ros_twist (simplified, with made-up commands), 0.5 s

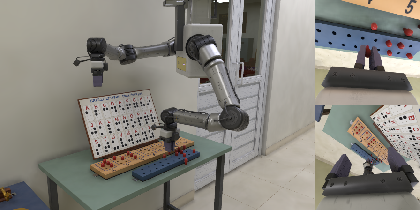R 540 178 396, 0 0 -100, 0 -100 0, 94. L 196 233 61, 0 0 -100, -82 -57 0, 14. Base. Camera 457 1499 581, -15 -96 -22, -99 15 1

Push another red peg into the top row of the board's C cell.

right_twist: {linear: {x: 0.000, y: 0.000, z: 0.000}, angular: {x: 0.00, y: 0.00, z: 0.00}}
right_gripper: {position: 0.094}
left_twist: {linear: {x: 0.137, y: -0.143, z: 0.001}, angular: {x: 0.00, y: 0.00, z: 0.00}}
left_gripper: {position: 0.000}
cmd_vel: {linear: {x: 0.000, y: 0.000}, angular: {z: 0.000}}
